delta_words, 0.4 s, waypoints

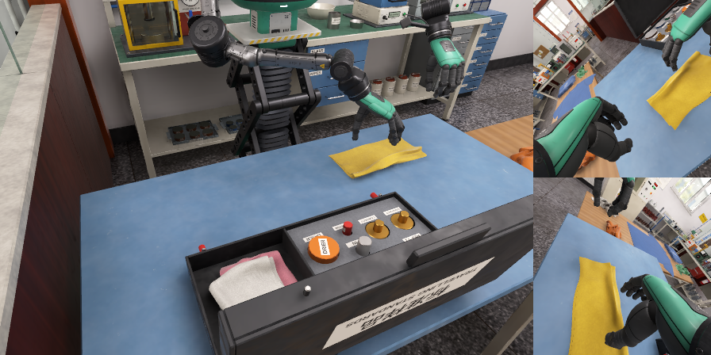R 287 465 788, 3 100 -1, 100 -3 -8, 78, tips 15 0 124, 21 93 126, 4 93 125, -13 94 122, -27 94 108. L 488 402 946, 0 100 -1, -27 1 96, 24, tips 15 -27 124, 21 -67 126, 4 -66 125, -13 -67 122, -28 -68 109. Base. Camera 546, 0 61 79, 100 -1 0

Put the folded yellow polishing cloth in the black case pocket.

R right 23 down 12 away 21 ccw 25 open 1t500499500i500501500m500500500r500501500l500502499 L right 0 open 1t500500500i500501499m500500500r500500500l500500500 B500500500
